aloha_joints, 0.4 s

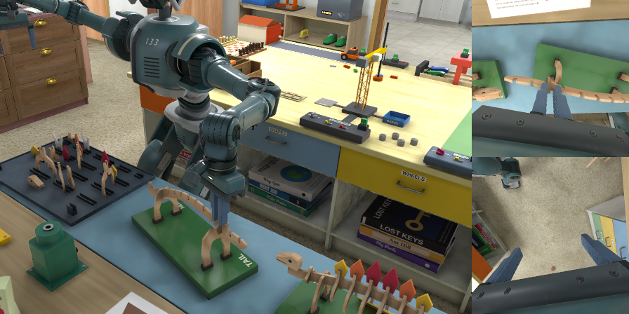R joints 131 82 -106 96 -81 114 -75, 367 -479 280, -1 0 -100, 100 2 -1, 110. L joints 81 84 -71 60 -97 98 -29, 366 681 162, 1 1 -100, -8 -100 -1, 12. Torso joints 312. Base. Camera 876 1272 745, -60 -64 -49, -74 67 3
[1.422, 1.462, -1.231, 1.041, -1.689, 1.713, -0.514, 0.11, 2.286, 1.431, -1.851, 1.682, -1.419, 1.997, -1.318, 1.00, 0.312, 0.000, 0.000, 0.000]

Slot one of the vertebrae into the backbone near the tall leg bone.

[1.381, 1.543, -1.209, 1.488, -1.585, 1.735, -0.308, 0.14, 2.285, 1.430, -1.851, 1.680, -1.420, 1.996, -1.319, 1.00, 0.312, 0.000, 0.000, 0.000]
